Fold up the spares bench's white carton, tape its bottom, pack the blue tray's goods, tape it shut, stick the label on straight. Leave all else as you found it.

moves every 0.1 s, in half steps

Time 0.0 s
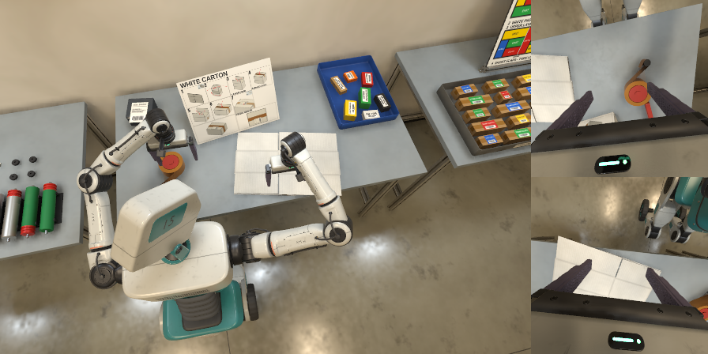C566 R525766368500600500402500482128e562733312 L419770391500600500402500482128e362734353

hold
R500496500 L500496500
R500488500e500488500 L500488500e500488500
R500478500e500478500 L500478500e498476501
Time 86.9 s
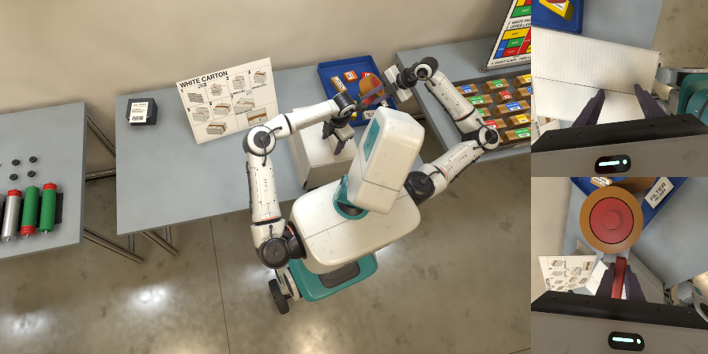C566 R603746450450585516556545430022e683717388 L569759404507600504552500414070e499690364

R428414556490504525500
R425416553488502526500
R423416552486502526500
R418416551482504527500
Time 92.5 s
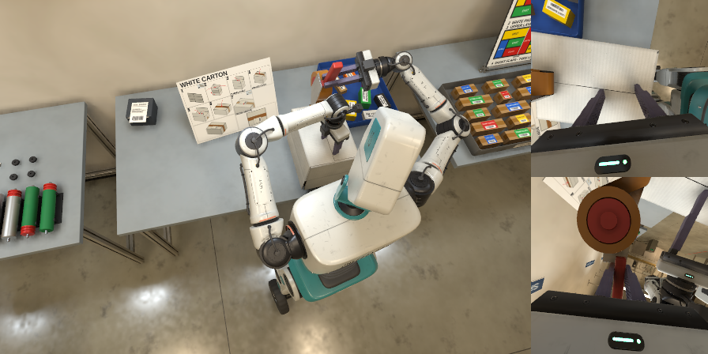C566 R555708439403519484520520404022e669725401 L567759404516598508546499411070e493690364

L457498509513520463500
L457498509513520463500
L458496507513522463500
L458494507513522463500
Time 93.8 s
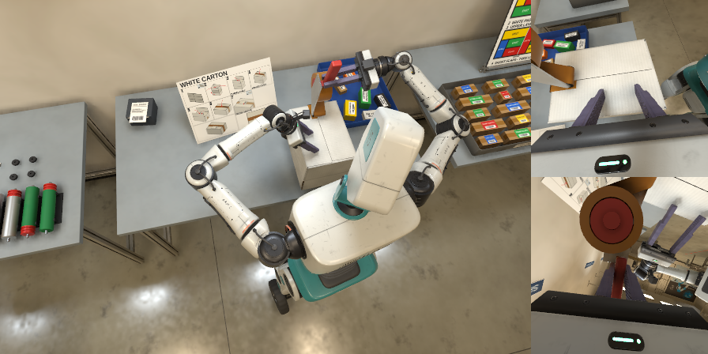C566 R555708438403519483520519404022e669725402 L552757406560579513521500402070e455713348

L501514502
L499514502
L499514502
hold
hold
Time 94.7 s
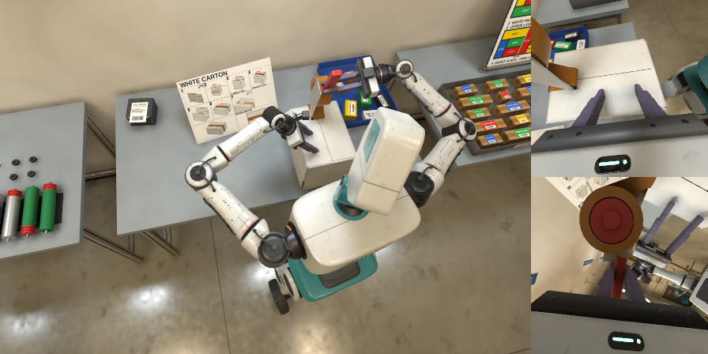C566 R554708431403519486519526405022e674724397 L552757406561578513521500402070e455714348

R512522443510498499500 L499524502
R512522443510498499500
R511522441510498499500
R513522441508498498500
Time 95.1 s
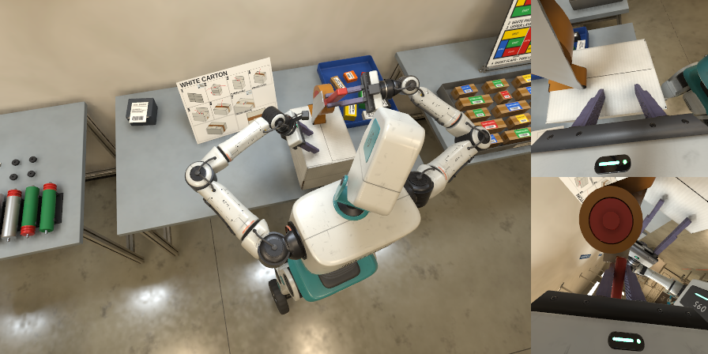C566 R556709418402518489518540410022e683722387 L552757406562578513521500402070e455715348

R514524443508498498500 L499526502
R513524447508498498500
R508518467501498498500
hold
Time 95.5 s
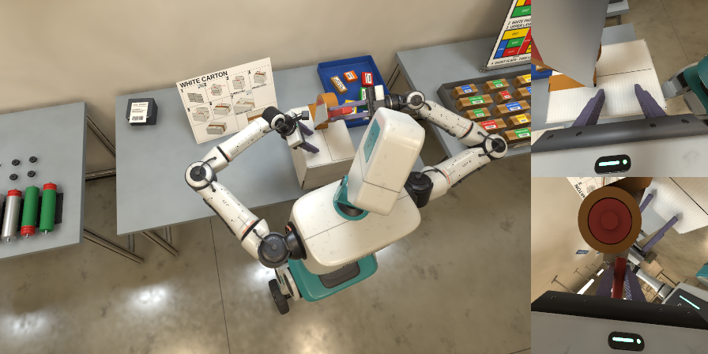C566 R559712406402517491517550415022e689718378 L552757406562577513521500402070e455715348

R501512502
hold
hold
R499512504 L497526503
R496512507 L495526505 B498500499
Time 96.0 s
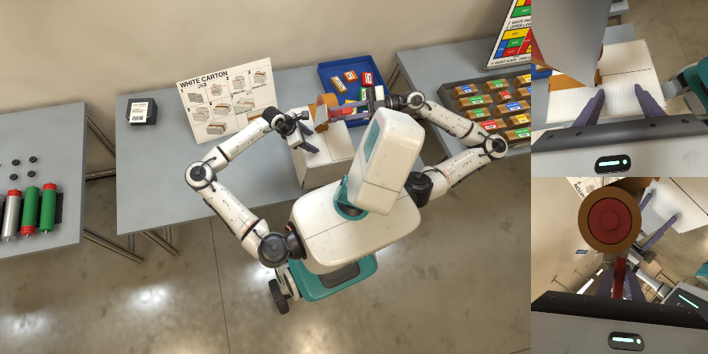C566 R559712405402517490517550415022e689719378 L552757406562577513521500402070e455715348

R496512509 L494526508 B497500498
R497512511 L492526510 B496500497
R493512514493498498500 L490526511 B495500496
R491512515 L489526513499500504500 B494500496
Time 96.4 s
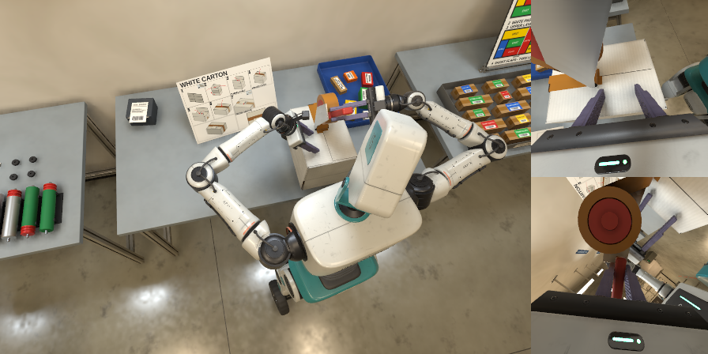C566 R559712405402517490517550415022e689720378 L552757406562577513521500402070e456715347

R490512517 L488526516 B493500495
R489512520493498496500 L486526518499500504500 B491500494
R487512522 L484526519 B490500494
R485512523493498498500 L482526519499500504500 B490500493
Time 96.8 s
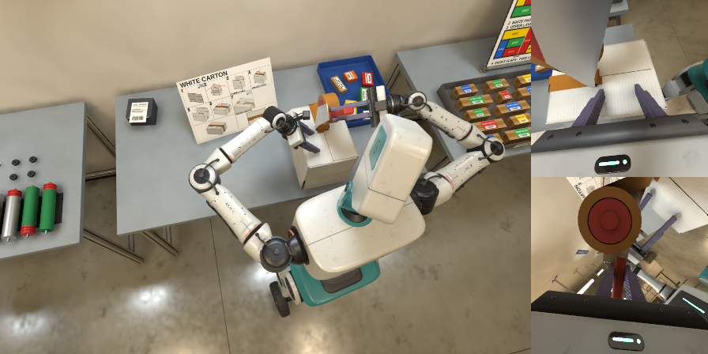C566 R560712405402517491517550415022e689722377 L553757406562577513521500402070e458715346

R481512524493498498500 L481526522499498504500 B489500492
R480512526495496495500 L480526524 B488500492
R480512526 L478526525499498504500 B487500492
R479512528493498498500 L476526525 B487500491
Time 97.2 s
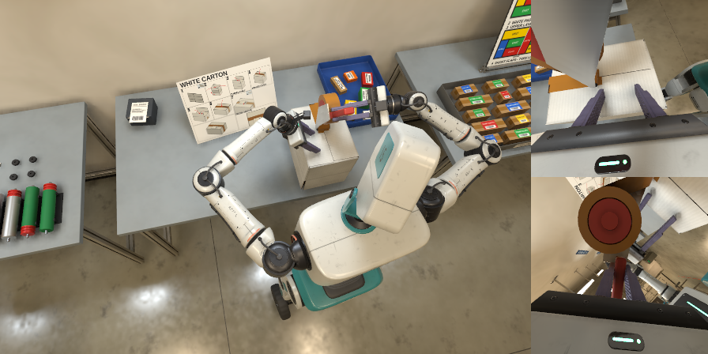C566 R560712405402517491517550415022e688725376 L554757406562577513520500402071e461716344

R477512531493496498500 L476526527499498504500 B486500490
R477512531 L477526529499498504500 B485500490
R475512531495496497500 L475526529499496504500 B485500490
R473512532495496497500 L472526528 B484501489
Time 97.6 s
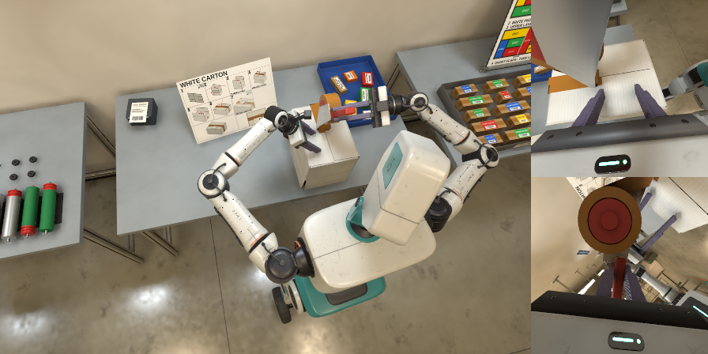C566 R561712406402517492516550415022e686727374 L554757406562578512519500402071e465716341

R472512534 L471526531499496504500 B484501489
R472512534495496497500 L471526531499496504500 B484500489
R474512534 L471526531499496504500 B484500489
R472512536495496495500 L473526532499496504500 B483500489
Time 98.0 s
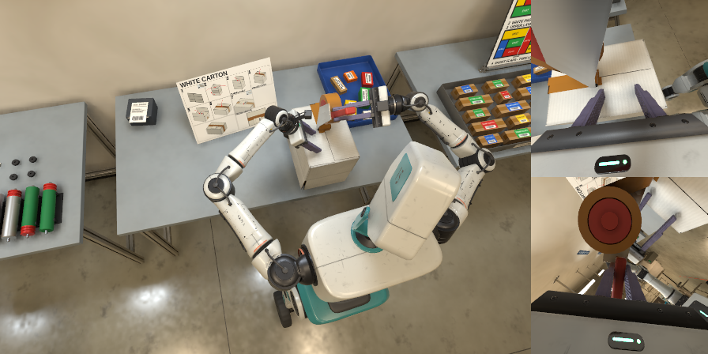C566 R562712406402517492515550415022e684729370 L555757407562578512519500402071e470717339

R472512534495496495500 L471526532499496504500 B483500489
R472512534495496497500 L471526531499496502500 B483500488
R472512534495496497500 L471524531499496502500 B483500488
R470512535495496497500 L471524531499496504500 B484500489
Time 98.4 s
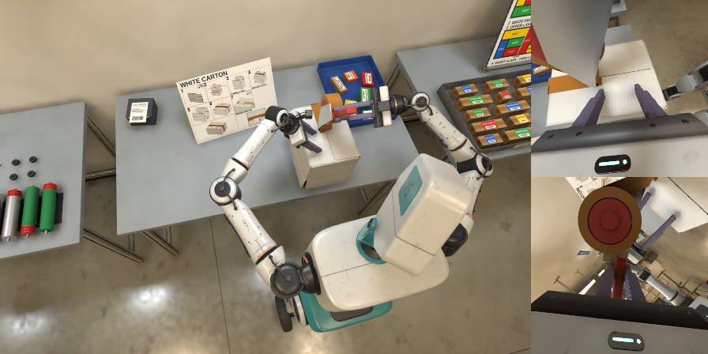C566 R562712406402517492516549414022e681729366 L555757407562577512518500402071e475717336

R469512533495496497500 L470524529499496504500 B484500489
R469512533495496497500 L470524529499496504500 B484500489
R471512531495496497500 L472524528499496504500 B485500490
R473512530497496497500 L472524526499496502500 B486500490
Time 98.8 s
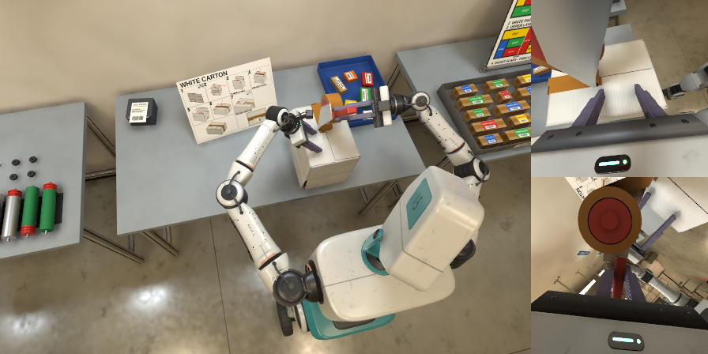C566 R562712406402517492516549414022e676729361 L555757407562578511518500402071e480717333

R473512530497496497500 L474524526499496502500 B486501490
R472512528495496497500 L474524526499496504500 B486501491
R474512526495496497500 L475524523499496504500 B487500492
R476512525 L477524523499496502500 B488500492
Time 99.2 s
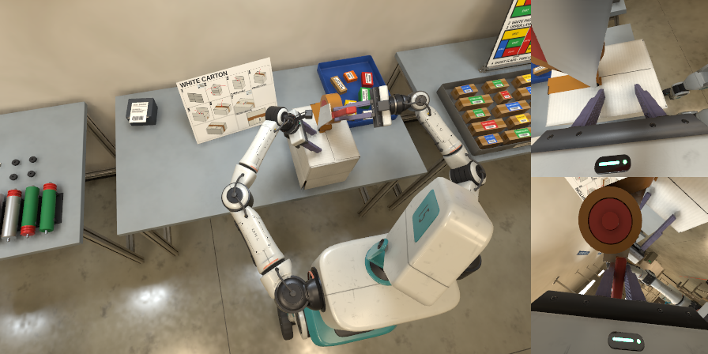C566 R562711406402517492516549414022e672728357 L555757407562578512518500402071e484717331

R480512524495498497500 L481526522499496502500 B489500492
R479512522495496497500 L480526520499496504500 B489500493
R481514522 L482526517499496504500 B490500494
R480514520 L481524515 B492500494
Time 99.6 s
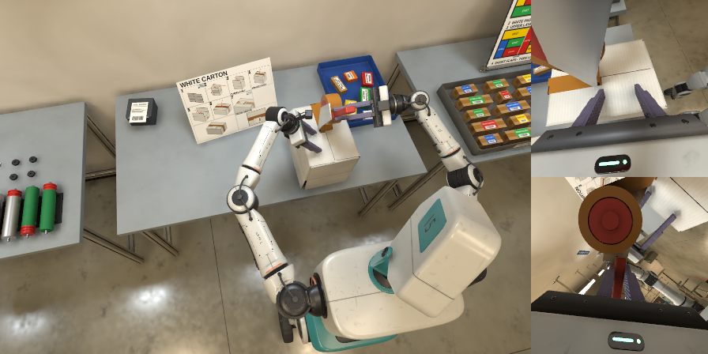C566 R562711405402517491516549414021e668727353 L555757407562578512518500402070e488717329

R484516517497498495500 L483526513499496502500 B493500495
R486516516 L485526512 B494500496
R485516514495498495500 L484526510497496505500 B495500496
R489516513 L488526507 B496500497
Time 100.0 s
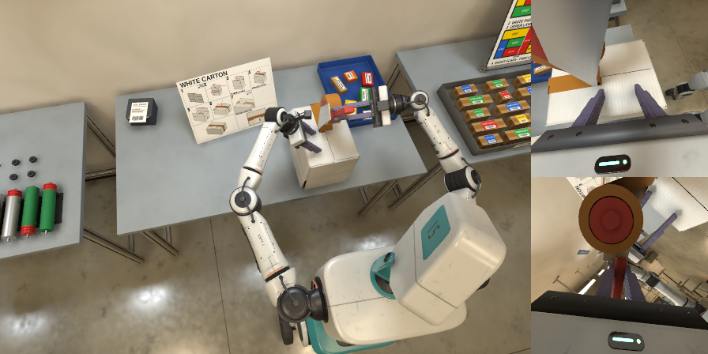C566 R561711405402517491516549414022e664725351 L555757406562577512519500402070e490717328

R490518511 L489526507 B497500498
R491518506497498497500 L491526505 B498500499
R493518506 L492526502
R493518506 L494526502499498502500
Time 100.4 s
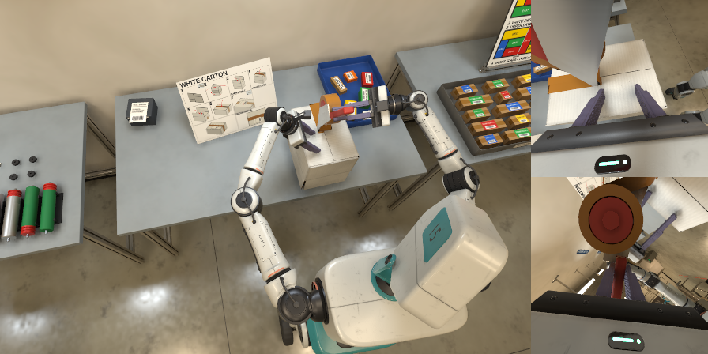C566 R561711405402516491516550415022e663725351 L554757406562578512519500402070e490717328

R493518506 L494526502
R495518505
L496528501
hold
hold
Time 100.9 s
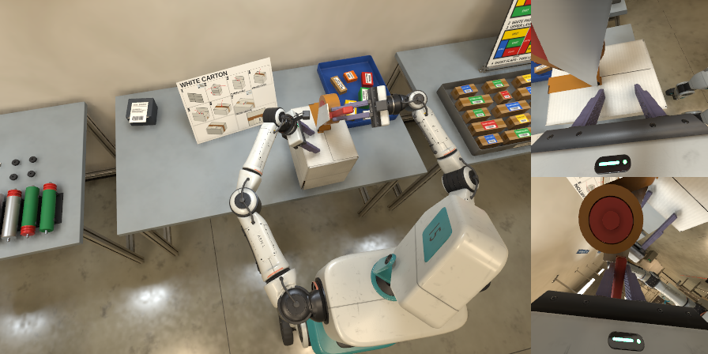C566 R560711405402516491516549415022e662725351 L553757406562577512519500402070e490717327

R503512481504500499500
R506522461510500499500
R508522459508498500500
R507520465506498498500
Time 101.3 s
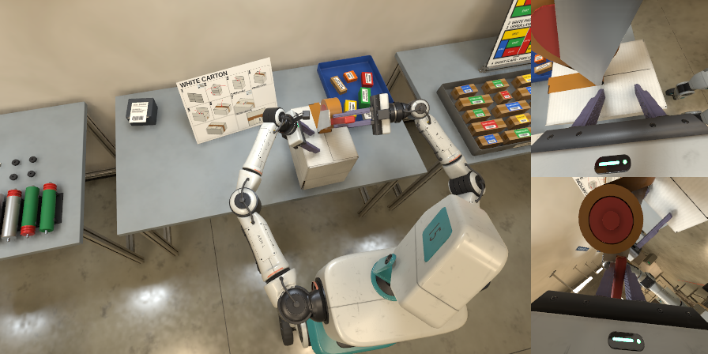C566 R561712398401515493515557419022e670729348 L553757406562577512519500402070e489717327

R506520469503498497500
R507518471501498498500
R507518471502498499500
R507520471504498499500
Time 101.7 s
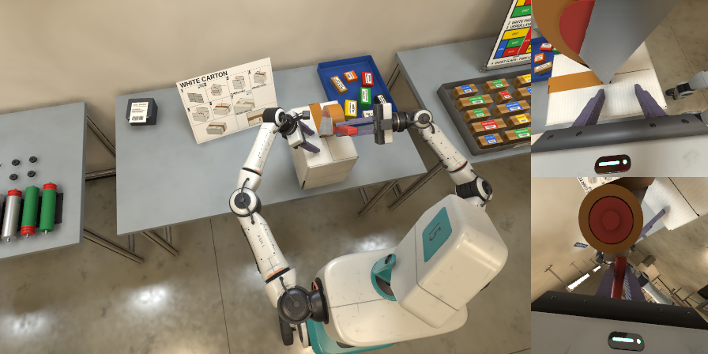C566 R563714391401515493515562423022e677732345 L553757406563577512519500402070e489717327

R507520471504500499500
R506520469503500497500
R510522458506498498500
R511526447508498500500
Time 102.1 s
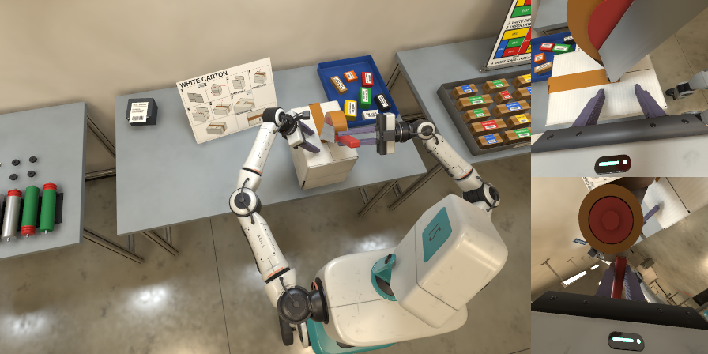C566 R565716383401514495514569429022e684735340 L553757406563577512519500402070e489717327

R511526441511498501500
R513528441511498501500
R513528441510498499500
R512528443510498499500
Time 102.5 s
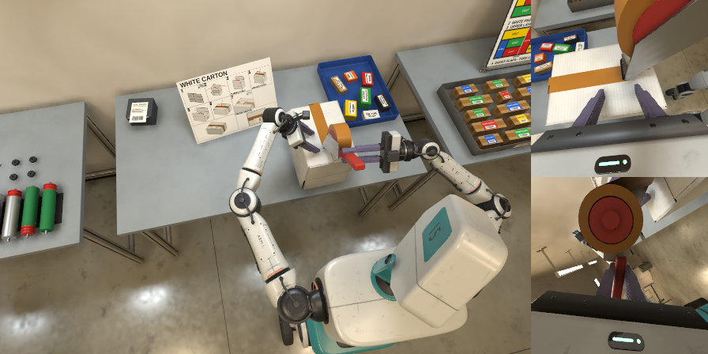C566 R568720369401512497511578439022e693738332 L553757406563577512519500402070e489717327

R510528444511498501500
R512528443511498501500
R512528445511498501500
R511526447510498499500
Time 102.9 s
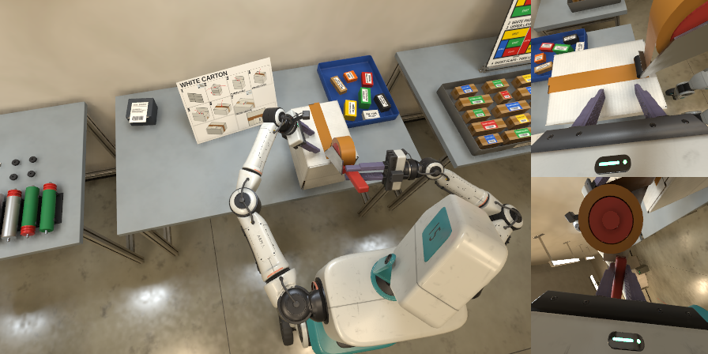C566 R570725356400509498509586450022e701741323 L553757406562577512519500402070e489717327

R509520456506500498500
R508514467502500499500
R505510474500498500500
R505508474500498500500
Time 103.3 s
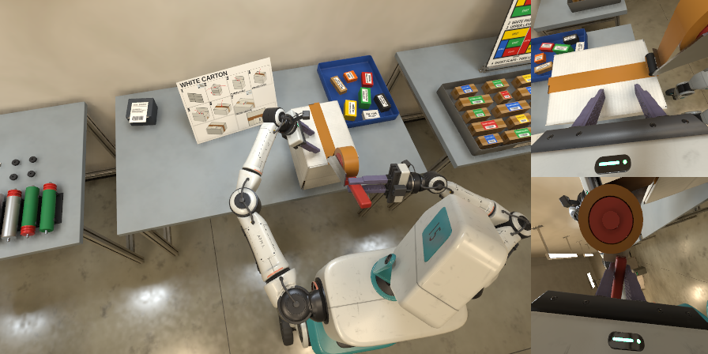C566 R572728347400508499508589456022e705740317 L553757406562577512519500402070e489717327

R505508474502500499500
R505510474502500499500
R505510486504500501500
R501512498507498502500
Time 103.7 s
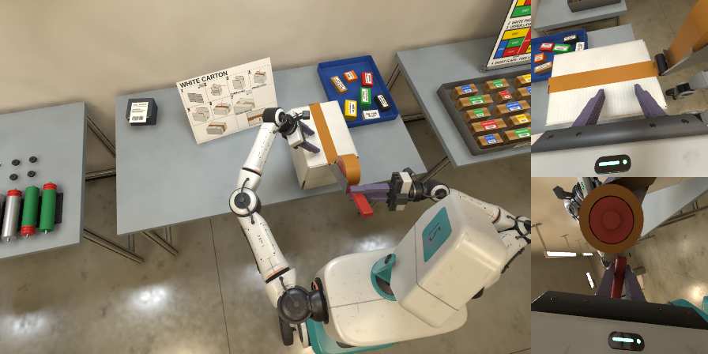C566 R573730341400509499508590457022e708739313 L553757406562577512519500402070e489717327

R499516502509498502500
R497516505
R496506516504500501500
R495496528504500501500
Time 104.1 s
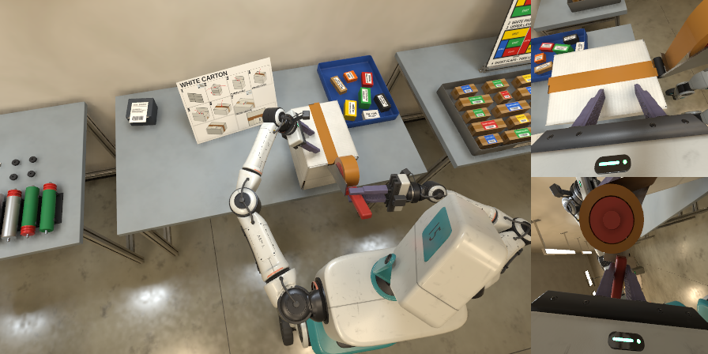C566 R573733341400508498509591459022e707742313 L553757406562577512519500402070e489717327

R494498533
R495508526
R496514518
R499520513
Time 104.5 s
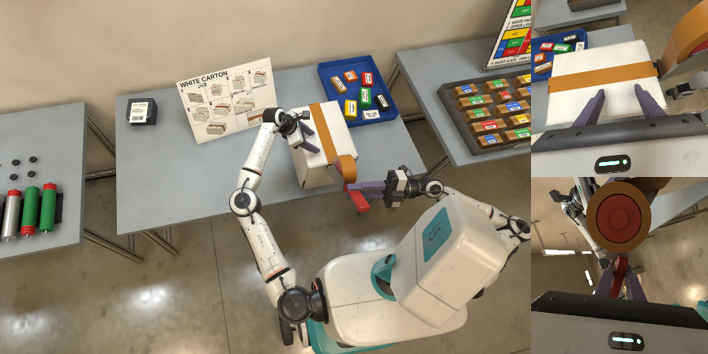C566 R572735345400509497509591459025e705744315 L553757406562577512519500402070e489717327

R501522510
R500522508
R498522509
R499520511504502501500
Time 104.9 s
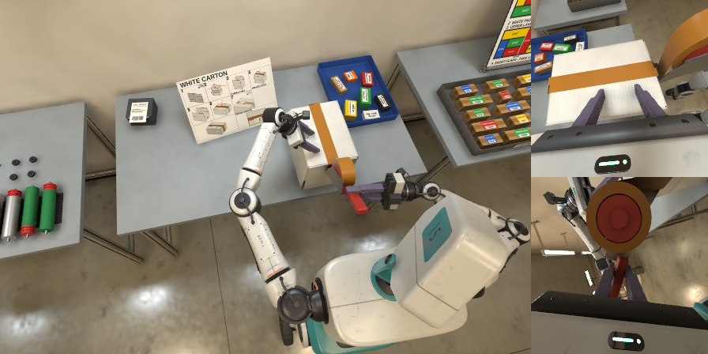C566 R572740345400508498508591459025e705746313 L553757406562577512519500402070e489717327

R497502521493502498500
R494480531480502495500
R492468533476502494500
R492470531476502496500
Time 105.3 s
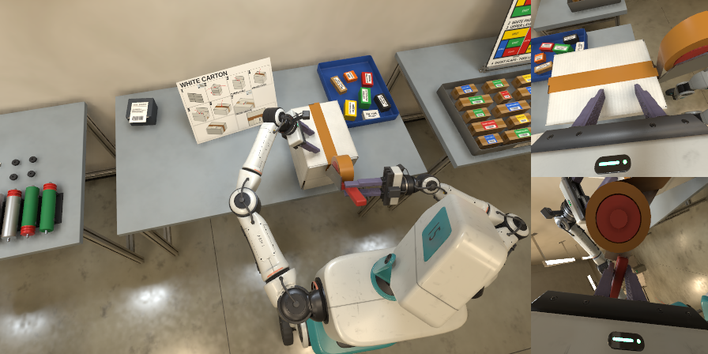C566 R571737350401512497512583446024e704743318 L553757406562577512519500402070e489717327

R495476528479502497500 L499526502
R497482526483500498500
R495486522487500497500
R495488520489500499500
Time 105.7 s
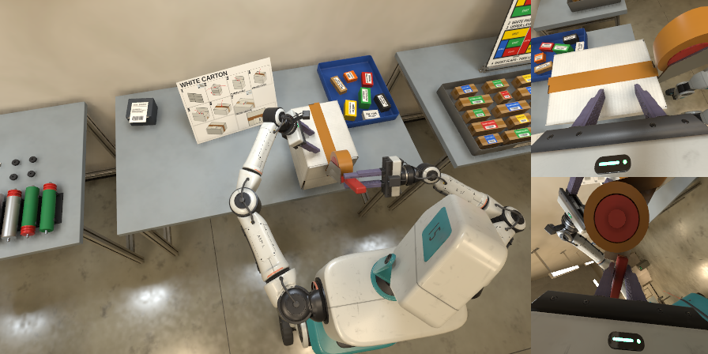C566 R570733354401514495514574434024e701740323 L553757406562577512519500402070e489717327

R497488519489500499500
R497490519491502498500
R496492518494502500500
R498494515496502501500 L499526502499498504500
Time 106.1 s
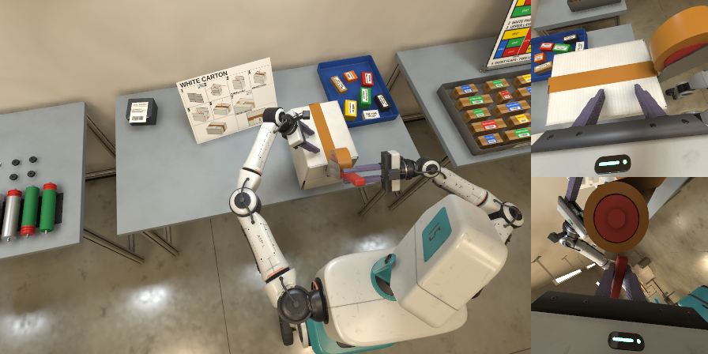C566 R570731358401515494515567427024e699739325 L553757406562577512519500402070e489717327

R499496513498500501500
R499496511500500500500
R499498511
hold
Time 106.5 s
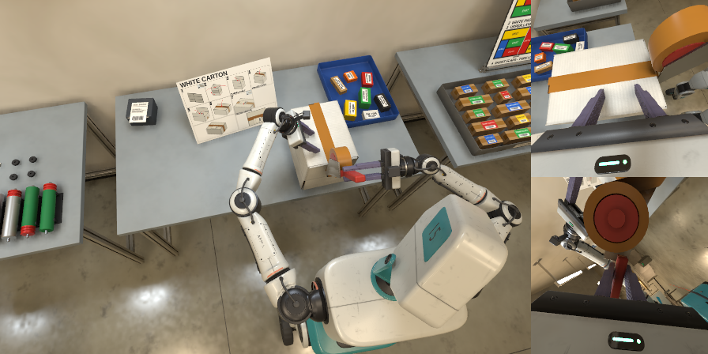C566 R570730359401515493515565425024e698739326 L553757406562577512519500402070e489717327

hold
R505504480509502502500 L499520502
R509504456515502502500 L499512502
R510490452516500504500 L499504502
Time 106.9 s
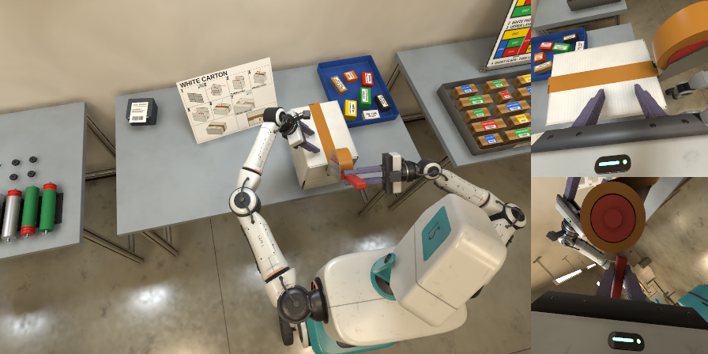C566 R571731354401515495514568428022e702738323 L553757406562578512519500402070e489716327

R511472462511500501500 L501498502
R514446482506502490500 L501490502
R524428498506504478500 L500482500
R550444509520502468500 L499478498500500500500
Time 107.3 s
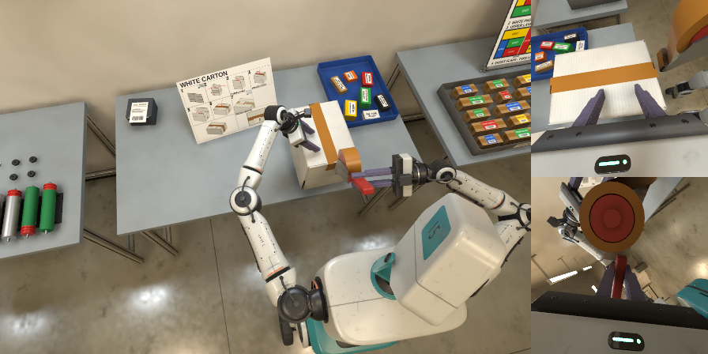C566 R574720349403524498519570431022e705728322 L553755406561578512520500402070e490715327

R577474519536500464500 L499478498
R595506524548492464500 L500478494499504498500
R604528524555482465500 L501480489501506496500
R608546523551476466500 L498482484501504496500
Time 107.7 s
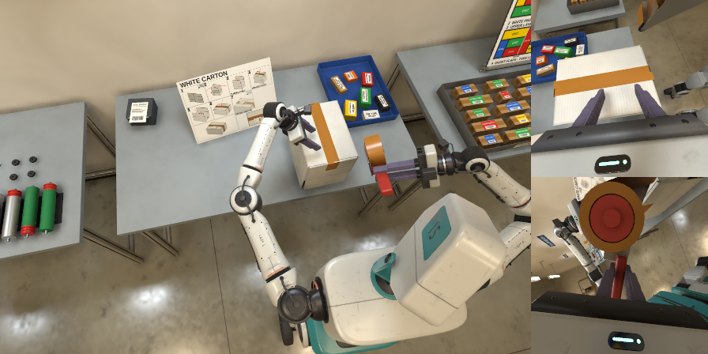C566 R591719353412546504539579453022e710721315 L553751405562578511518500402070e490713327

R608556525547476467500 L495484481501504496500
R608560523543476466500 L497486480499504496500
R605564522539474467500 L497488480499504498500
R603568522535472468500 L497488480501504498500
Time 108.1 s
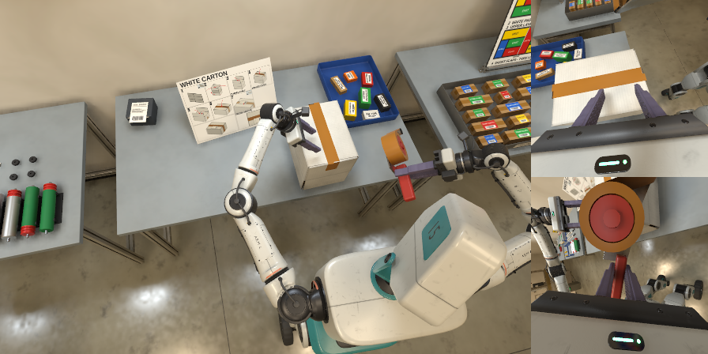C566 R618733359426567508567574493022e715720305 L552747401564576509515500401070e486713325

R603572522533472468500 L497490480501504496500
R601572521531472469500 L497492480499504496500
R599572521529470468500 L497490480499504498500
R599574521529468468500 L495490483499504498500
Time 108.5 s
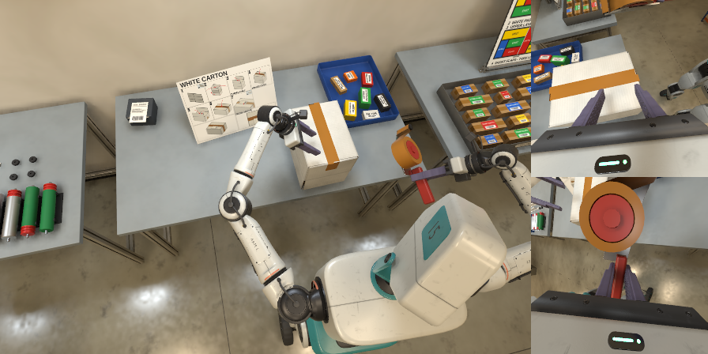C566 R640749363442581510580554525022e717719297 L551745397566575508512500401070e482714323

R596576520527468468500 L495492483
R596576518524466467500 L497494482499502498500
R592576519524462465500 L498494484501502498500
R586574519521462463500 L496494486501504498500
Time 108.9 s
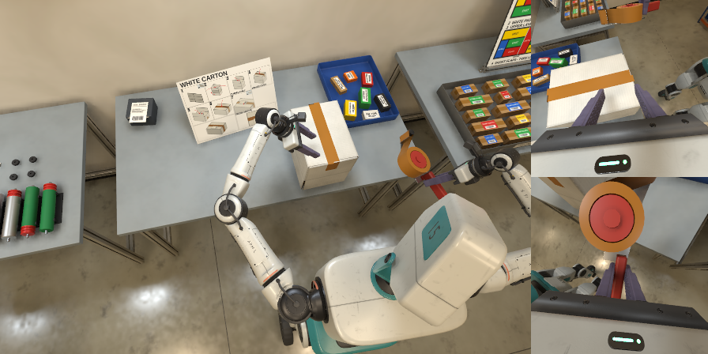C566 R661766368462592512580526554022e719718293 L551743393567574507510500401070e479714321

R577570517518464466500 L497492488499504496500
R564558514515468469500 L499492488
R550546509512474474500 L497494488499502498500
R524524506507486488500 L498496492
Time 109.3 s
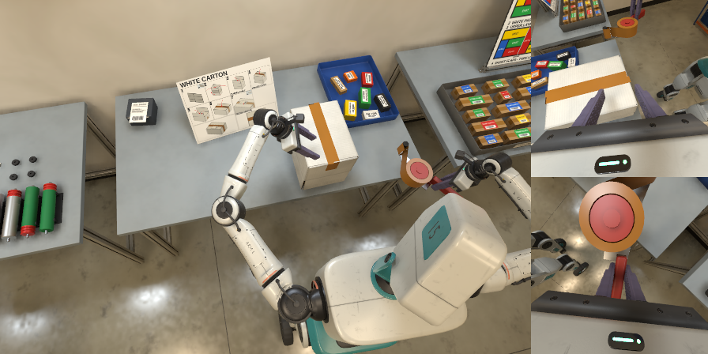C566 R676780371483597515567501574022e719718292 L550742391569572505508500400070e477714320

R506506500503496497500
hold
R498496501501500504500
R498496501499500504500
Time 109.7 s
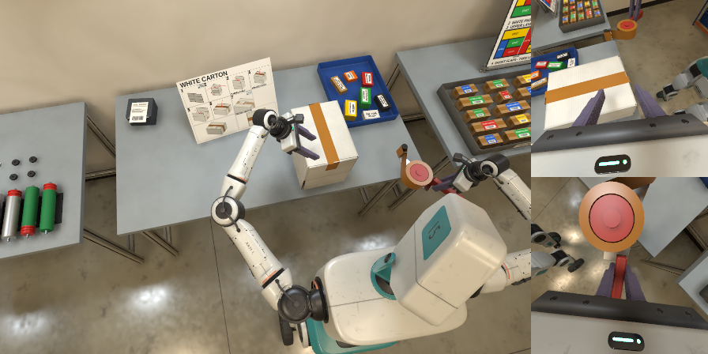C566 R677781371484598515566499576022e719718292 L550742390569572505508499400070e477714320

hold
hold
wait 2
R498496499
R496494499
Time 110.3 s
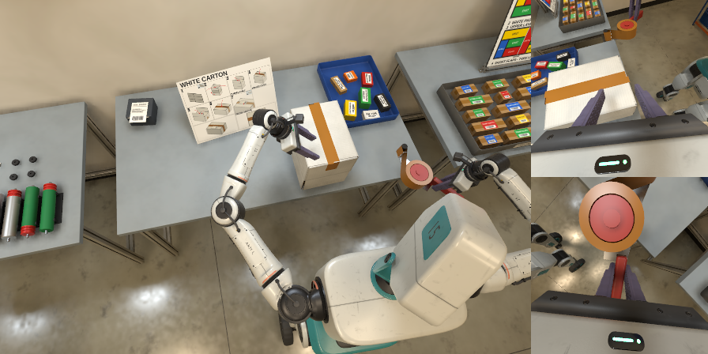C566 R677781371484598514566500575022e719719293 L550742390569572505508499400070e477714320

hold
hold
hold
B504500502
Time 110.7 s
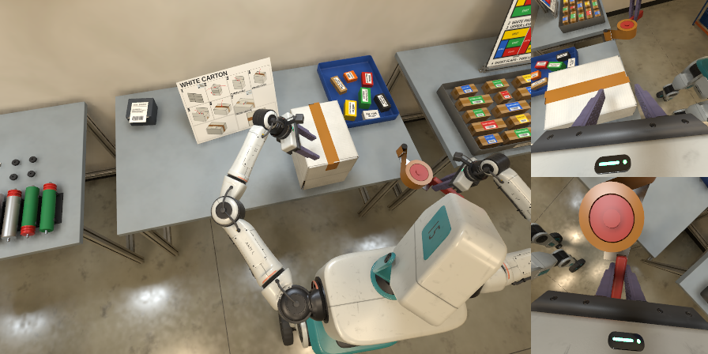C566 R677781371484598514566500576022e719719293 L550742390569572505508499400070e477714320

B515500508
B530500516
B544501522
B552501527
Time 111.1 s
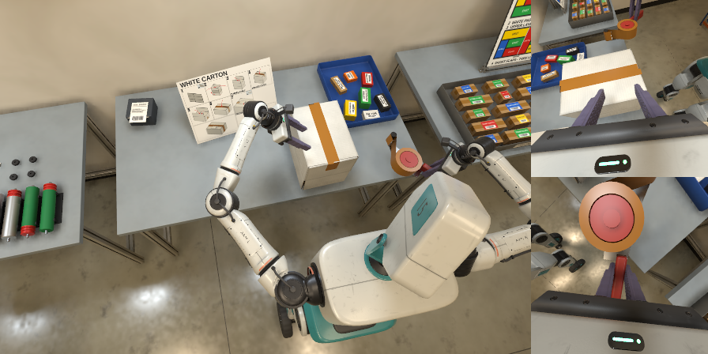C566 R670781386483598514562500578022e715719310 L542741400569572508512500401070e472714327

R497498503 L496502501 B555502529
B553502527
B546501523
B534500518
